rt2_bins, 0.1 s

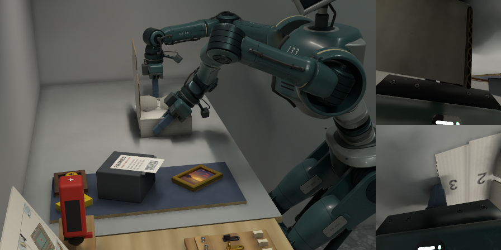R 523 -327 813, 0 4 -100, -11 99 4, 0. L 516 28 827, 71 7 -70, -11 99 0, 9. Base. Camera 485 1681 1505, -4 -93 -38, -100 4 -1

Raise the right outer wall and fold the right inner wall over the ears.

0 128 129 132 141 131 128 254 128 128 128 128 128 128 255 128 128 128
